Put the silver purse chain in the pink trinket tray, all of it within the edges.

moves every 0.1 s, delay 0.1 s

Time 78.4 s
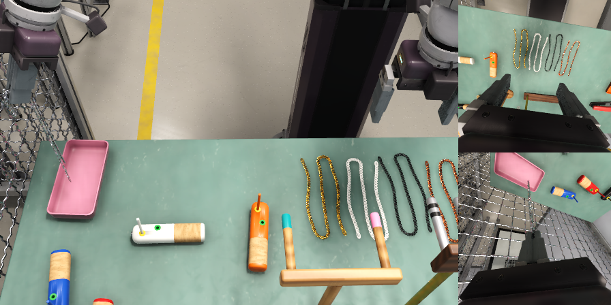C555 R423633370461588473558500418004e491539418 L572638365501600501600499496094e601531404

hold
hold
hold
hold
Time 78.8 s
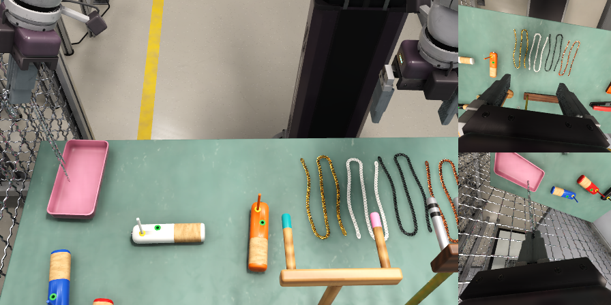C555 R423633370461588473558500418004e491539418 L572638365501600501600499496094e601531404

hold
hold
hold
hold
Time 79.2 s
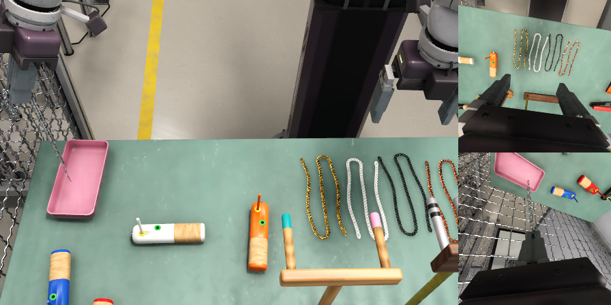C555 R423633370461588473558500418004e491539418 L572638365501600501600499496094e601531404

hold
R501505502500500499500
R502514502501500499500
R502527502502500498500
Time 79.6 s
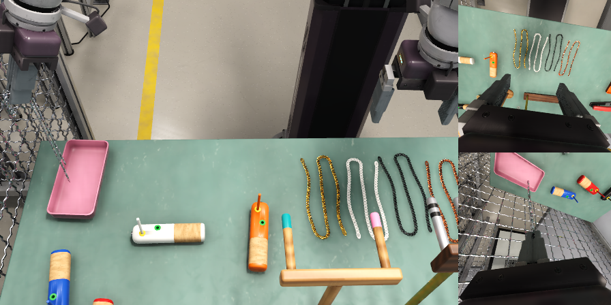C555 R423636370462589474558500418004e490541417 L572638365501600501600499496094e601531404

R503538503503500496500
R503545505503501496500
R504547507503501496500
R504546510503501496500
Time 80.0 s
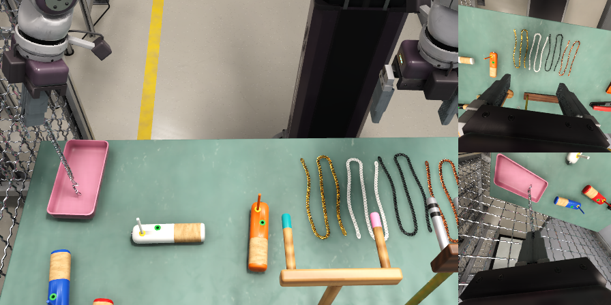C555 R424652372467592478557500418004e484553413 L572638365501600501600499496094e601531404

R504545513503502495500
R503544516503502495500
R502544518503502495500
R502543518503503496500
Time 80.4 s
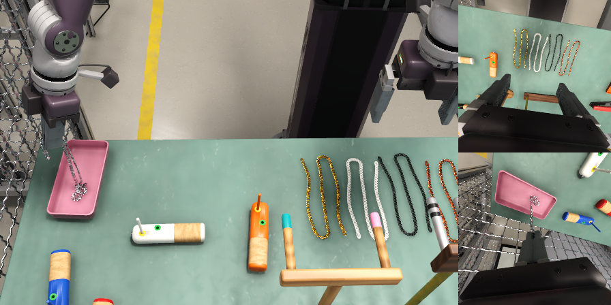C555 R425673377474595483555500417004e478568412 L572638365501600501600499496094e601531404

R502543517503503496500
R502541516503503496500
R503538514502502497500
R505533510501501498500
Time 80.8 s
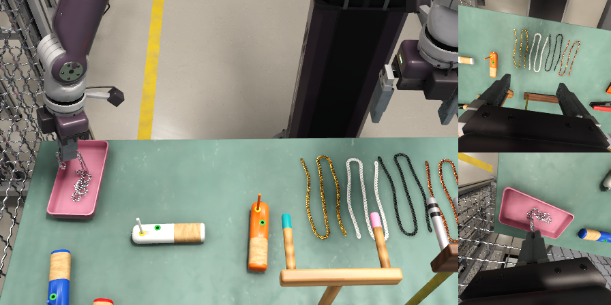C555 R425692383481597488551500414004e475584413 L572638365501600501600499496094e601531404

R505528507
R504520505
R504515503500500500500
R503507502
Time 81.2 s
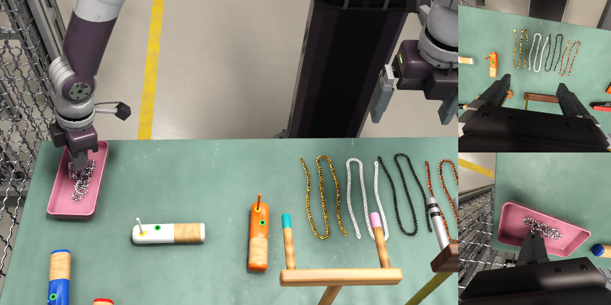C555 R427704386482598489551500414004e475593414 L572638365501600501600499496094e601531404

R502501501
hold
hold
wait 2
R501498501500500500522
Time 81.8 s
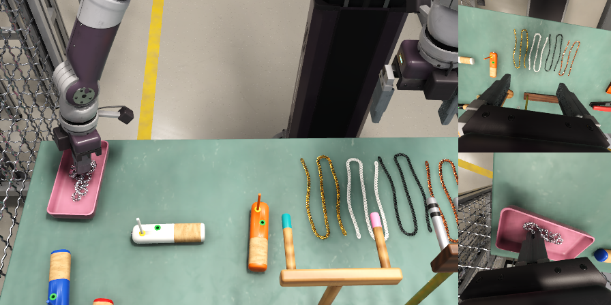C555 R427705386482598489551500414004e475594414 L572638365501600501600499496094e601531404

hold
hold
hold
R501496501
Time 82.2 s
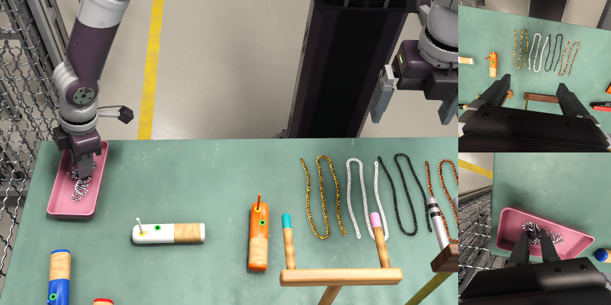C555 R427705386482598489551500414026e475594414 L572638365501600501600499496094e601531404

R501492501
R501484501500500500505
R502474501
R504465503500500500524
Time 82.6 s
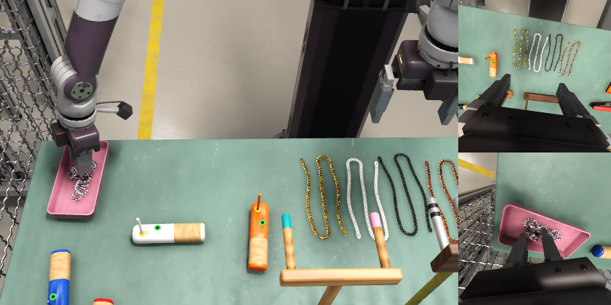C555 R427699386482598489551500414031e475587414 L572638365501600501600499496094e601531404

R507459504
R508458505500500500515
R508463505
R506471504501500499505
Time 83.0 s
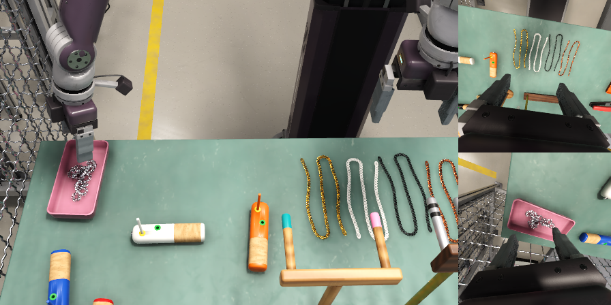C555 R430682388481598489551500414070e477570415 L572638365501600501600499496094e601531404

R504480503
R503489502
hold
hold
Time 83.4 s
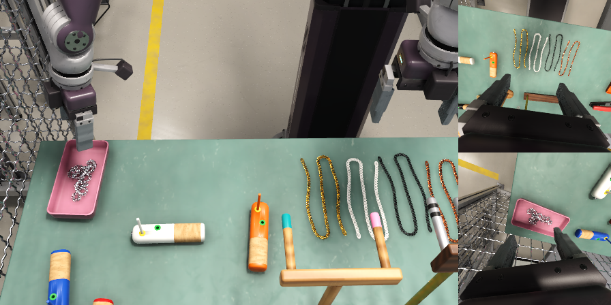C555 R431677388482598490551500414075e478565416 L572638365501600501600499496094e601531404

hold
hold
hold
hold
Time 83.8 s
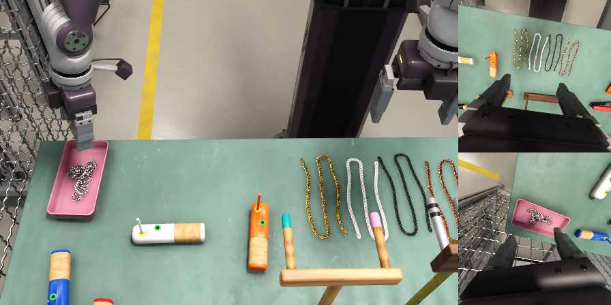C555 R431677388482598490551500414075e478565416 L572638365501600501600499496094e601531404

hold
hold
hold
hold
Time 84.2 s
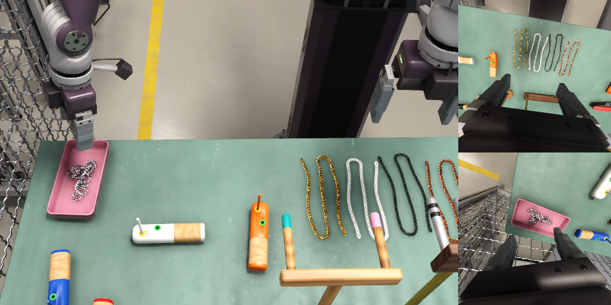C555 R431677388482598490551500414075e478565416 L572638365501600501600499496094e601531404

done
